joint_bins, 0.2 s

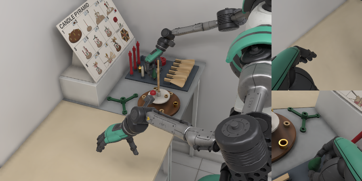R joints 36 39 -43 46 101 -55 -56, 505 -315 46, -18 24 -95, 81 59 0, 13, tips 15 27 124, 16 67 125, 6 44 70, -10 40 62, -21 39 55. L joints 63 92 -86 122 49 -41 49, 406 358 227, -1 0 -100, -100 0 1, 96, tips 15 12 123, 21 -106 124, 4 -106 125, -13 -107 122, -28 -104 102. Torso joints 442. Base. Camera 45 1028 1075, 31 -72 -62, -93 -35 -6

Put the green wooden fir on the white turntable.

111 156 115 185 121 163 187 0 128 128 128 128 128 128 128 128 127 128 128 127 128 128 127 128 128 128 128 128 128 128 255 128 128 128 128 128 128 128 128 128 128 128 128 128 128 128 128 128 128 128
